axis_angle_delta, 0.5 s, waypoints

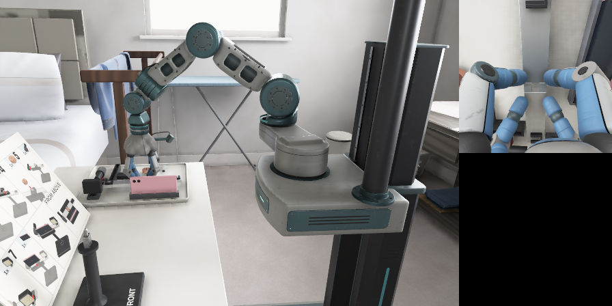R 518 -265 47, 1 -1 -100, 62 79 0, 39, tips 0 -29 156, 29 0 156, 0 29 156, -29 0 156. Base. Camera 324 803 533, -9 -93 -35, -100 9 2

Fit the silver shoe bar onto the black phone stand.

position: 0.0 0.0 0.8; gripper: 2.4; thumb: 0.0 1.5 -0.7; index: -2.4 0.0 -1.2; middle: 0.0 -2.4 -1.2; ring: 2.5 0.0 -1.2
base: 0.0 0.0 0.0
